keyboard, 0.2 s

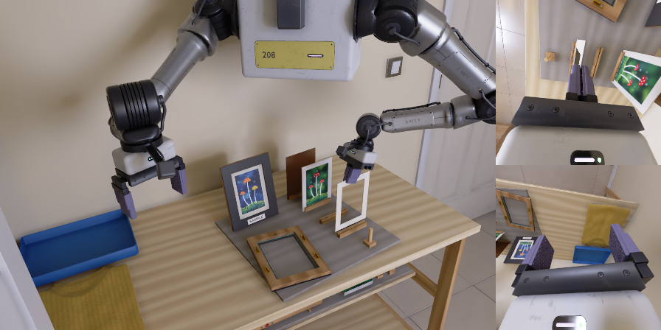R -193 374 595, 2 100 -3, -73 -1 -68, 94. L 278 634 1048, -30 94 -17, -50 0 87, 1. Base. Camera 854, -3 47 88, 100 7 0

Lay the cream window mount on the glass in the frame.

L> a31 r8 w2 i2 q1 j1 x1
